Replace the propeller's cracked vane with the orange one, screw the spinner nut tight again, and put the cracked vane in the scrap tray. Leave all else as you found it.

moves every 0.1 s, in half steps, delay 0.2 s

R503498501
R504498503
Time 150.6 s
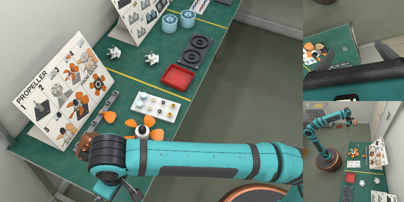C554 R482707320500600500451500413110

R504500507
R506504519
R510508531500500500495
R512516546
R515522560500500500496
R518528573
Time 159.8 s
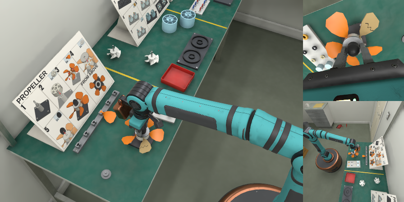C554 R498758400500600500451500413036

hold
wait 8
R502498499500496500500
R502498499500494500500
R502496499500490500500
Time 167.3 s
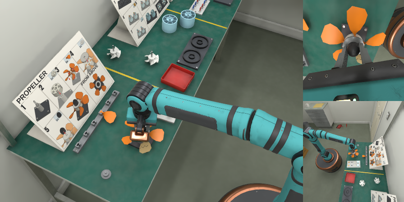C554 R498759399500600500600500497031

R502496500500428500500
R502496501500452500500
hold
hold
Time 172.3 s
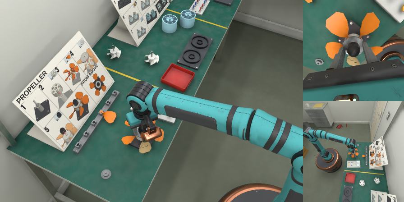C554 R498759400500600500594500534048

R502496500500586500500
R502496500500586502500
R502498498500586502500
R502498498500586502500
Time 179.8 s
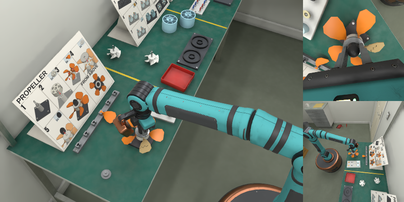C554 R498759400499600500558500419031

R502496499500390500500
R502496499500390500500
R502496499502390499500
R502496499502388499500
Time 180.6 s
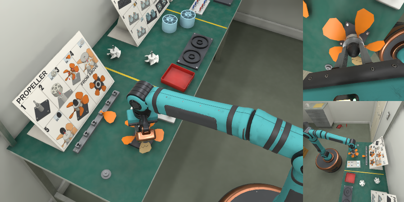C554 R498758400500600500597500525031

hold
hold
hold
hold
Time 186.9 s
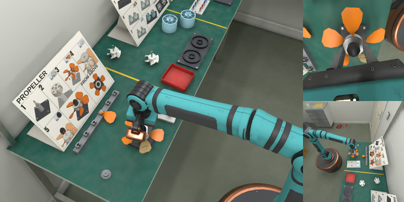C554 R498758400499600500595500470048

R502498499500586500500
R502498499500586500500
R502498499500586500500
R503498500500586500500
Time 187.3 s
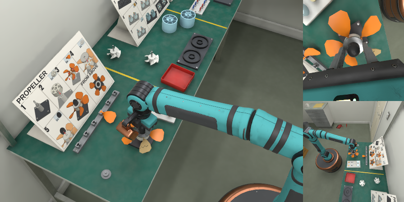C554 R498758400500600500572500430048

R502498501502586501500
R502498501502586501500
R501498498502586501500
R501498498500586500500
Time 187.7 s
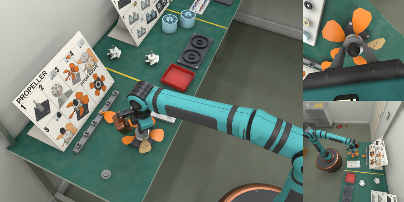C554 R498758400500600500533500406048

R500498498500586500500
R502496500500586500500
R502498500500586500500
R502496500500586500500
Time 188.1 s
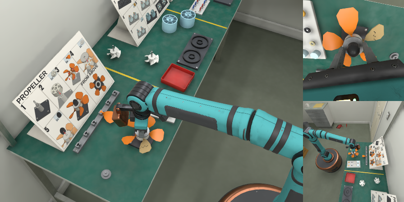C554 R498758400500600501481500402048

R502498499500586500500
R502498499501586502500
R502498499501586502500
R502498499501586502500
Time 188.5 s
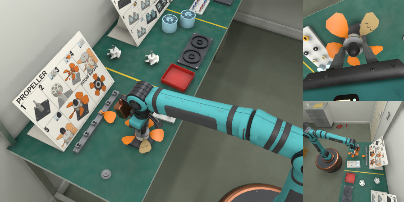C554 R498758400500600500439500421048

R501496499500572500500
R501498498500548500500
hold
hold
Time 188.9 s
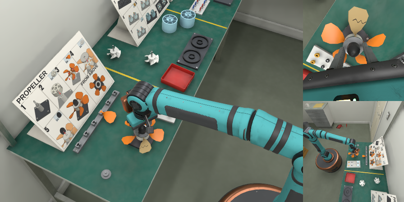C554 R498758400500600501413500451048

hold
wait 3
R501498498500500500494
hold
R501498498500500500494
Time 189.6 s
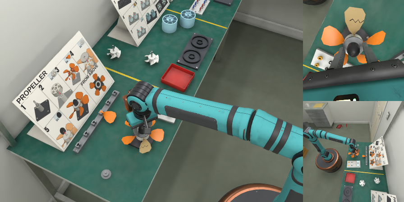C554 R498758400500600501411500454048

hold
R503496499500500500494
hold
R501496498500500500494
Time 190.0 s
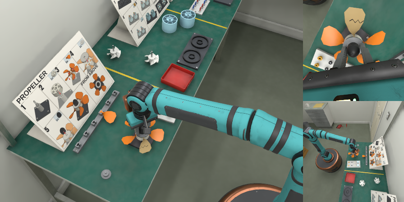C554 R498758400500600501411500455036

hold
hold
hold
hold
hold
R503496499
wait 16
R500496500500486500500
R500496500500462500500
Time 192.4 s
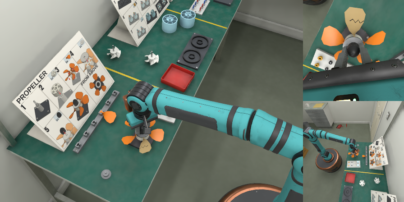C554 R498758400500600501411500455031

R500496500500436500500
R501496498500422500500
R503496500500416500500
R501496499500414500500
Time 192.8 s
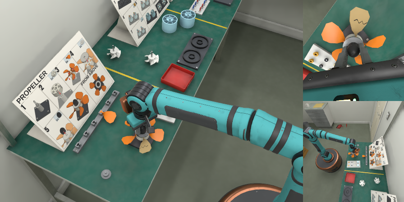C554 R498758400500600501425500433031

R501496499500428500500
R502496499500452500500
hold
hold
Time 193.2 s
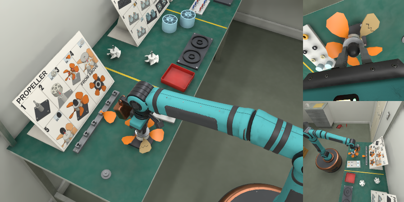C554 R498758400500600501455500411031

hold
hold
R502498499
R502496499
hold
hold
R502494499
hold
R502498499
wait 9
R501498497
hold
hold
hold
R502498499
hold
hold
R502498499500500500517
hold
hold
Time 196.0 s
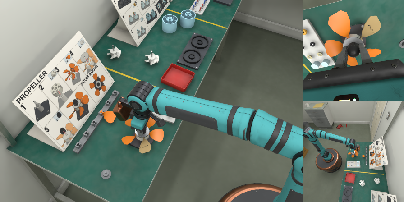C554 R498758400500600501461500408031

hold
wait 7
R502498499500500500495
hold
R502498499500500500495
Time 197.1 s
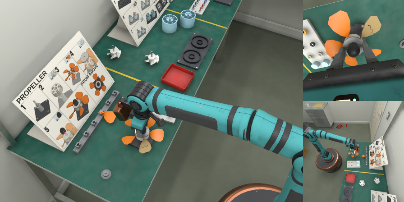C554 R498758400500600501461500408048

hold
R502496499500500500495
hold
R502496499500500500495
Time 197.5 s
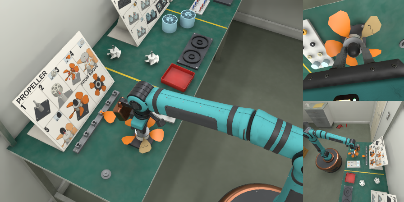C554 R499759400500600500461500408033

hold
R502498499
hold
R502498499500500500495
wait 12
R502498499500498500500
R502498499500486500500
R502498499500474500500
R502498499500462500500
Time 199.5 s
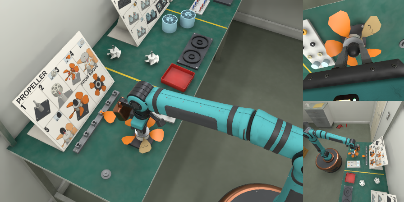C554 R499758400500600500461500408031

R502498499500458500500
R502498499500456500500
R502498500500456500500
R502498500500458500500
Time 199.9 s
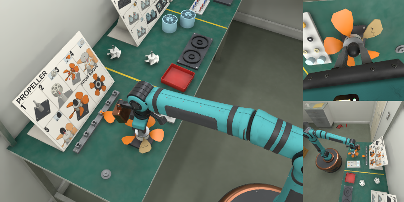C554 R499758400500600500476500403031

R502498498500458500500
R502498498500458500500
R502498498500456500500
R502498498500456500500
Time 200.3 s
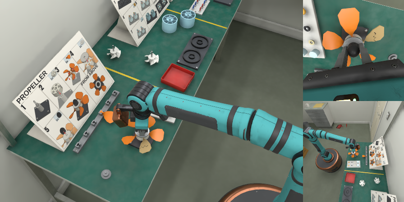C554 R499758400500600500502500400031

R502498500502456500500
R502496500502458500500
R502496500502458500500
R500496500502458501500
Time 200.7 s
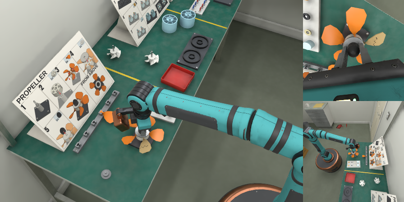C554 R499758400500600500523500403031

R500496500502456501500
R500496500502456501500
R500496500502460501500
R500496500502472501500
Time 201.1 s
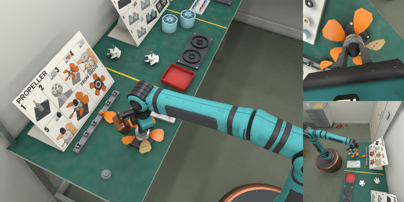C554 R499758400500600500544500410031

hold
hold
hold
hold
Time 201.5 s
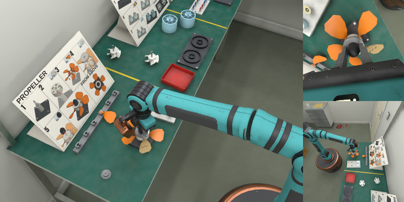C554 R499758400500600500559500419031

R501498498502494501500
R501496498502472501500
R501496498502446501500
R500496500502426501500
R500496500501416499500
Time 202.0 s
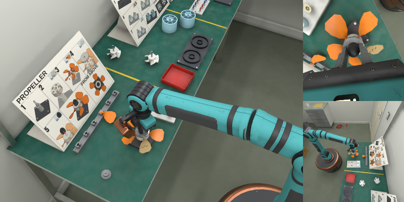C554 R499758400500600500562500422031

R500496500502414499500
R502496499502414499500
R502496499500414500500
R502496499500414500500
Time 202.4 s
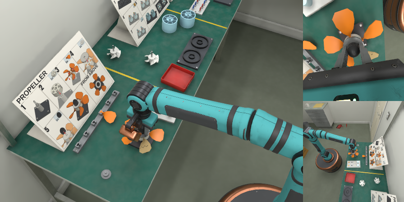C554 R498758400500600500589500454031

R502496500500414500500
R502496500500414500500
R502496500502414500500
R502496500502420500500
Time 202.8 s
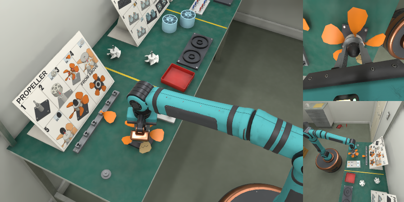C554 R498758400500600500600500504031

R502496500502442500500
hold
hold
hold
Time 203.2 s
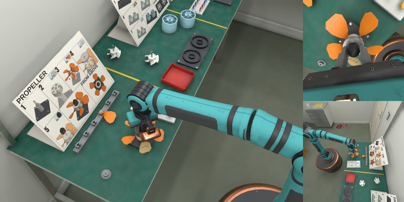C554 R498758400499600500592500540031

hold
R503498499500500500500
hold
R503496499
hold
R503494499
hold
R503498499
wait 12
R500498500
hold
hold
hold
R501498498500500500517
hold
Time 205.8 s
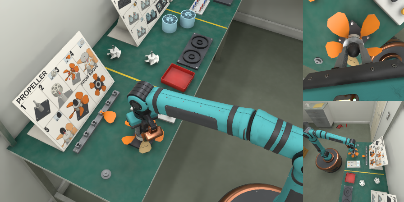C554 R498758400499600500589500545031

hold
R503498499
hold
hold
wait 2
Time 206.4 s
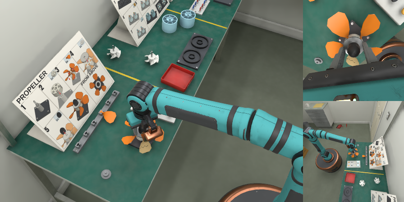C554 R498758400499600500589500545048

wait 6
R501496498500508500500
R501496498500530500500
R503498499500556500500
R503498499500574500500
R502498501499584502500
R500498500500586502500
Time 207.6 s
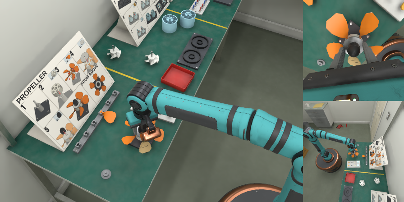C554 R498758400500600500596500530048

R500498498500586502500
R502498498500586500500
R502498498500586500500
R504496499500586500500
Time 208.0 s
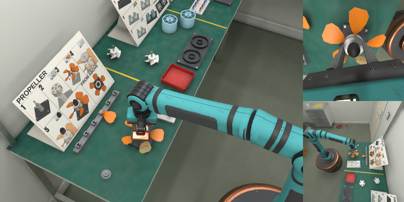C554 R498758400499600500599501490048

R502498499501586502500
R502498499501586502500
R502498499499586503500
R502498499498586501500
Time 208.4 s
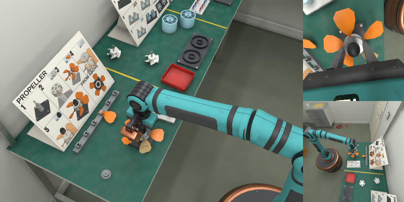C554 R498758400500600501581501441048

R503496500499586501500
R503496500500586500500
R503498499500586500500
R503498499500586500500
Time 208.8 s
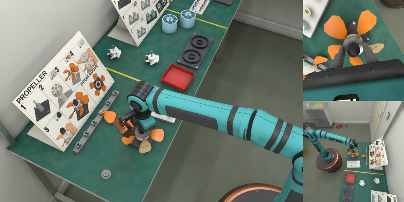C554 R498758400499600501551501414048

R501498498500586500500
R500498498500586500500
R500498498500586502500
R502498500500586502500
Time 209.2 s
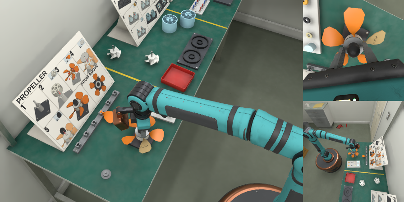C554 R499758400500600501501501400048

R502498500500586502500
R502496499500586500500
R502498499500586500500
R502498499500586500500
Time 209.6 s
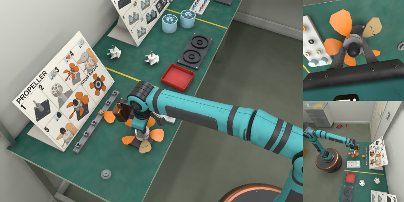C554 R499758400499600501462500408048

R502498499500586500500
R501498499500578500500
R501496498500556500500
hold
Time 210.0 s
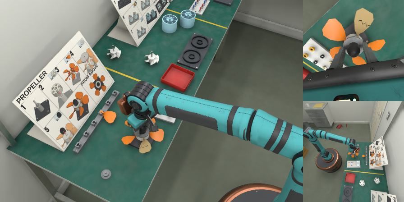C554 R499758400500600501424500435048

hold
hold
R502498501
hold
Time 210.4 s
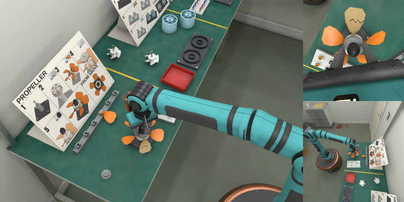C554 R498758400500600501411500455048

hold
hold
R501498498500500500495
hold
hold
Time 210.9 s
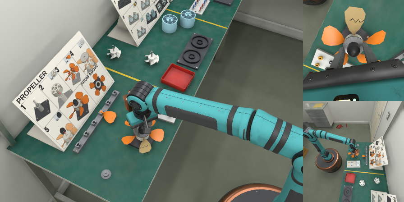C554 R499758400500600501411500455047

R501498498500500500495
hold
R503498499500500500495
hold
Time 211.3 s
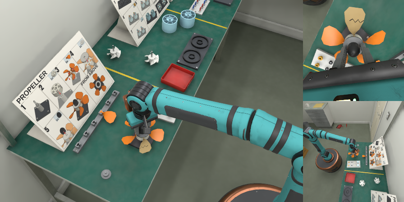C554 R498758400500600501411500455038

R503498499500500500495
hold
hold
hold
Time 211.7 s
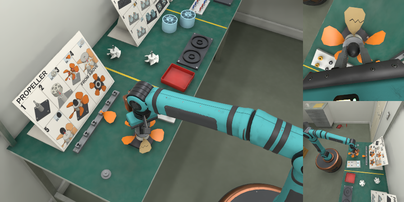C554 R498758400500600501411500455031

R502496501500500500495
hold
hold
hold
R501496498
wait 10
R503496499500490500500
R503496499500460500500
R503496499500428500500
R501496498500404500500
R501496498500392500500
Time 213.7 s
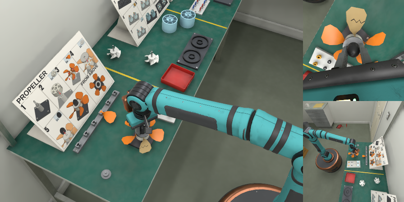C554 R498758400500600501415500447031

R501496499500390500500
R502496499500388500500
R502496499500390500500
R502496499502390499500
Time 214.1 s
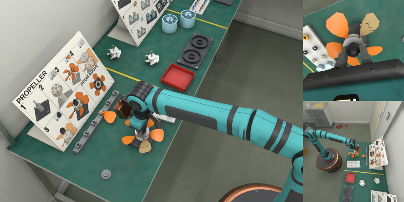C554 R498758400500600501457500410031

R502496500502390500500
R502496500502388500500
R502496500502388500500
R502496498502388500500
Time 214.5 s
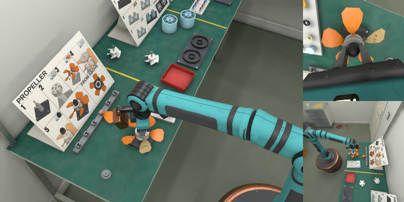C554 R498758400500600500515501401031

R503496499502388501500
R501496498503388499500
R500496500503390500500
R500496500501390499500
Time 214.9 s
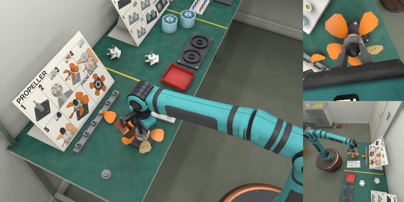C554 R498758400499600500574501432031

R500496500500390500500
R500496500500388500500
R502496499500388500500
R502496500502388500500
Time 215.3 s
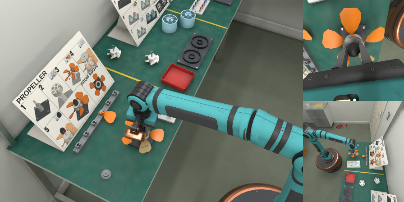C554 R498758400499600500598501478031

R502496500502398500500
R502496498502428500500
hold
hold
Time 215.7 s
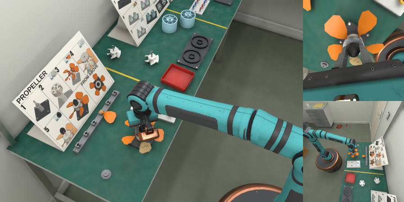C554 R498758400499600500594501535031

hold
hold
hold
hold
hold
hold
R503494499
hold
hold
R501498498
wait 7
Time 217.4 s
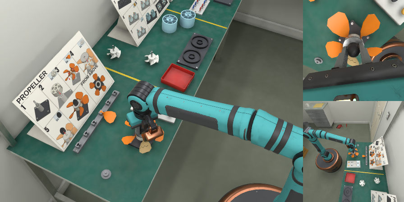C554 R498758400499600501589501545031

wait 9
R501498498500500500517
hold
hold
hold
hold
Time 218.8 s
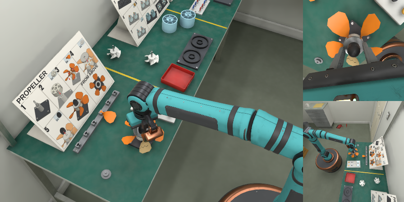C554 R498758400499600501589501545048

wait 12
R503498499500514500500
R502498501500538500500
R502498501500562500500
R502496501500578500500
R503496499499584502500
R502496498500586502500
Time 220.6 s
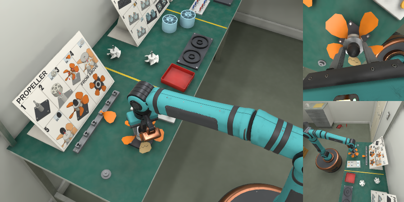C554 R498758400499600501595501532048

R502498498500586502500
R502498498500586500500
R502498500500586500500
R502498500500586500500
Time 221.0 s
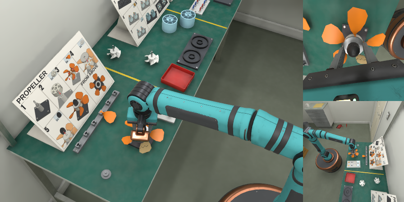C554 R499758400499600501599501486048

R502498499501586502500
R502498499501586502500
R502498499498586501500
R500498500498586501500
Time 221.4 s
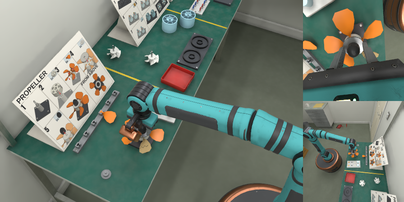C554 R499758400499600501582501443048

R500498500499586501500
R500498500500586500500
R503496499500586500500
R503496499500586500500
